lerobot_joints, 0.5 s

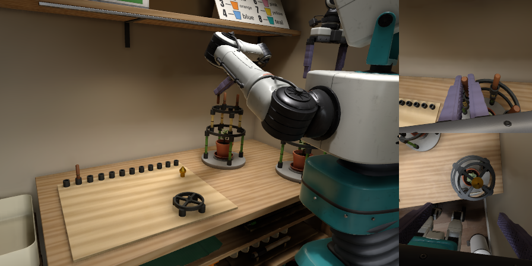R joints 140 26 -109 76 132 -106 48, 440 -160 431, 0 0 -100, 0 -100 0, 128. L joints 115 12 -107 70 -113 83 87, 697 155 334, 67 38 -64, 49 -87 0, 11. Torso joints 392. Base. Camera -413 571 483, 92 -28 -28, -28 -96 5
{"right_j1.pos": 140.5, "right_j2.pos": 26.1, "right_j3.pos": -109.3, "right_j4.pos": 75.6, "right_j5.pos": 132.1, "right_j6.pos": -106.1, "right_j7.pos": 47.8, "right_grip.pos": 100, "left_j1.pos": 114.7, "left_j2.pos": 12.3, "left_j3.pos": -107.0, "left_j4.pos": 69.7, "left_j5.pos": -113.4, "left_j6.pos": 83.4, "left_j7.pos": 86.8, "left_grip.pos": 8, "t1.pos": 392.5, "forward.pos": 0.0, "left.pos": 0.0, "turn_left.pos": 0.0}

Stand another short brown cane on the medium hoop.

{"right_j1.pos": 140.5, "right_j2.pos": 26.2, "right_j3.pos": -109.4, "right_j4.pos": 75.6, "right_j5.pos": 132.1, "right_j6.pos": -106.1, "right_j7.pos": 47.7, "right_grip.pos": 100, "left_j1.pos": 112.9, "left_j2.pos": 12.6, "left_j3.pos": -108.0, "left_j4.pos": 71.2, "left_j5.pos": -114.9, "left_j6.pos": 82.7, "left_j7.pos": 88.8, "left_grip.pos": 0, "t1.pos": 392.5, "forward.pos": 0.0, "left.pos": 0.0, "turn_left.pos": 0.0}
